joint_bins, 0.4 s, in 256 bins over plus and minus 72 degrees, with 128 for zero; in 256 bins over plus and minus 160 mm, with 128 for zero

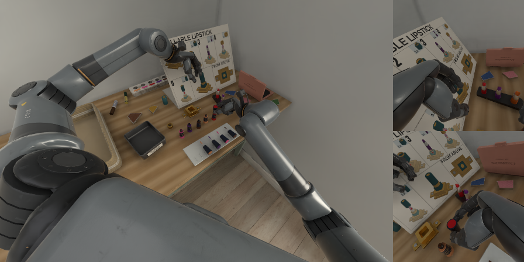R joints 29 22 -42 113 29 -61 88, 553 97 66, -8 80 -59, 98 -5 -20, 8, tips 16 29 123, 25 62 125, 6 45 64, -13 42 58. L joints 42 75 -31 91 -90 53 -152, 630 232 155, 5 -44 -90, -100 -1 -5, 33, tips 17 -22 123, 26 -72 124, 6 -71 124, -13 -40 67. Torso joints 546. Base. Head 22 54. Camera 118 27 491, 55 22 -81, 37 -93 0

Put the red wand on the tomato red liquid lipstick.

127 128 128 127 128 129 128 37 128 124 128 128 132 128 128 128 128 128 128 128 128 128 128 128 128 128 128 88 128 128 128 128 128 128 128 128 128 128 128 128 128 128 128 128 128 128
